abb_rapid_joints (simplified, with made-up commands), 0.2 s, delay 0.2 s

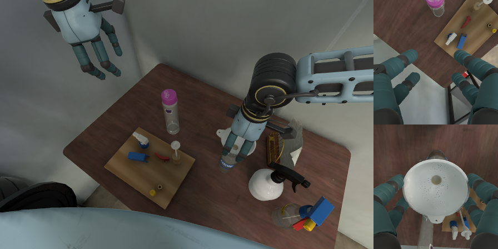R joints 119 28 -119 121 -76 65 99, 364 -65 197, 2 0 -100, -97 26 -1, 77, tips 18 -47 131, 19 46 131, -19 47 131, -19 -47 131. L joints 102 74 -75 120 -75 101 -110, 403 271 356, 13 -11 -99, -93 -35 -8, 46, tips 18 31 130, 19 -31 131, -19 -31 131, -19 32 131. Torso joints 708. Base. Head 14 58. Camera 120 18 625, 51 13 -85, 24 -97 0
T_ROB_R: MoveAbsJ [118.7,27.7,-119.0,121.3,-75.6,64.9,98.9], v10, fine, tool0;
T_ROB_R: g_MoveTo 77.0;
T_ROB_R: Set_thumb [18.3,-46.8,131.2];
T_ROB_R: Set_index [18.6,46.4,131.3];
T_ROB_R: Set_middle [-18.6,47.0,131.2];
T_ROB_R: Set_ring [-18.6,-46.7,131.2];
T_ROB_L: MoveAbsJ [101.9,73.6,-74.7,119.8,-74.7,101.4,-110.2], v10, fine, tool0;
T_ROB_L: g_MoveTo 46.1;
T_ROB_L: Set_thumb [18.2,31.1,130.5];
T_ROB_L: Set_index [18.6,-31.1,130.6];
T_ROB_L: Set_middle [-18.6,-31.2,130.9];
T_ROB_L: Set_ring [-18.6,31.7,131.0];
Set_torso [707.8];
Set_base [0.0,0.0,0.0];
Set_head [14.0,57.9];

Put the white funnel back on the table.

T_ROB_R: MoveAbsJ [120.7,29.3,-116.7,121.3,-72.2,67.4,97.2], v80, fine, tool0;
T_ROB_R: g_MoveTo 61.8;
T_ROB_R: Set_thumb [18.2,-37.1,131.0];
T_ROB_R: Set_index [18.6,28.3,131.0];
T_ROB_R: Set_middle [-18.6,29.9,131.0];
T_ROB_R: Set_ring [-18.6,-29.3,131.0];
T_ROB_L: MoveAbsJ [101.0,74.1,-74.1,115.4,-70.3,98.7,-107.0], v100, fine, tool0;
T_ROB_L: g_MoveTo 38.9;
T_ROB_L: Set_thumb [18.2,27.1,130.5];
T_ROB_L: Set_index [18.6,-27.1,130.6];
T_ROB_L: Set_middle [-18.6,-26.2,130.9];
T_ROB_L: Set_ring [-18.6,26.7,131.0];
